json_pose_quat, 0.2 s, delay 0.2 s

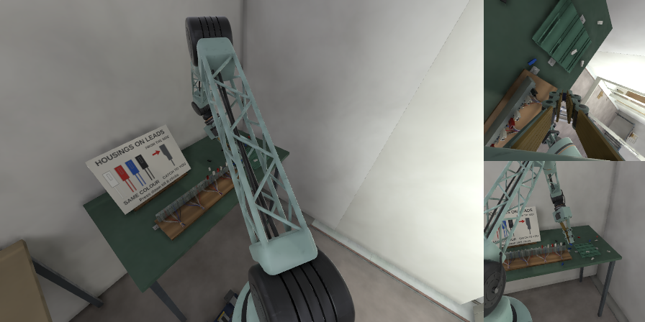R 611 -504 128, -60 -15 -79, -66 -46 59, 10. Camera 35 145 820, 49 -58 -64, -76 -64 0
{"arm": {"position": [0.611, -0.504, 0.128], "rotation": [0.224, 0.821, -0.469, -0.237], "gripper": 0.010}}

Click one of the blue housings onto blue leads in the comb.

{"arm": {"position": [0.642, -0.471, 0.134], "rotation": [0.131, 0.905, -0.275, -0.296], "gripper": 0.000}}
